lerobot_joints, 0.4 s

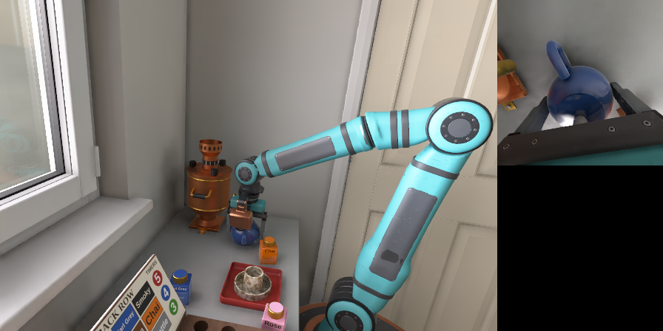R joints -9 -17 135 0 61 -102, 434 62 35, 0 0 -100, -93 -36 0, 104. Camera -66 806 558, 54 -79 -30, -81 -58 8
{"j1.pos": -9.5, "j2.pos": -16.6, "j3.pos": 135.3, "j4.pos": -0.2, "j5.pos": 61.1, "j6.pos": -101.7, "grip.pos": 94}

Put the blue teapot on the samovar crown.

{"j1.pos": -9.5, "j2.pos": -19.2, "j3.pos": 129.4, "j4.pos": -0.2, "j5.pos": 69.7, "j6.pos": -101.3, "grip.pos": 85}
